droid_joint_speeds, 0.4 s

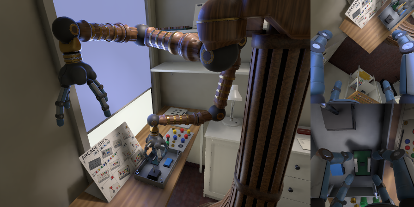R joints -47 5 12 91 -1 -96 80, 487 49 898, 0 0 -100, 70 -71 0, 84, tips 0 -48 178, 50 0 179, 1 55 179, -50 0 179. L joints -27 98 80 118 -102 -95 -2, 526 488 1449, 0 0 -100, 0 -100 0, 195, tips 0 110 179, 110 0 179, 0 -110 179, -110 0 179. Torso joints 643. Base. Camera -27 913 1722, 45 -80 -39, -88 -47 -7

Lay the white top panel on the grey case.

[0.14, 0.04, 0.06, 0.22, -0.03, -0.27, -0.23, 0.68, 0.000, 0.029, 0.000, -0.032, -0.002, -0.002, -0.003, -0.031, -0.002, 0.031, 0.000, 0.000, 0.00, 0.00, 0.00, 0.00, 0.00, 0.00, 0.00, 0.00, 0.000, 0.000, 0.000, 0.000, 0.000, 0.000, 0.000, 0.000, 0.000, 0.000, 0.000, 0.000, 0.000, 0.000, 0.000, 0.000]
